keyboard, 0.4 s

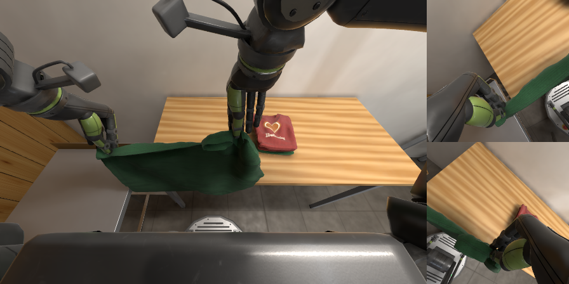R 46 230 193, 1 93 -37, 0 37 93, 0, tips 14 38 124, 21 50 126, 3 49 124, -13 47 121, -28 49 109. L -245 285 186, -1 93 -36, -1 -36 -93, 0, tips 14 -38 125, 20 -51 126, 5 -51 125, -12 -47 121, -28 -49 110. Base. Head 0 55. Camera 600, 0 82 57, 100 0 0

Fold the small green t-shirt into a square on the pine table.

R> f28 w29 k3 L> f38 w27 k4
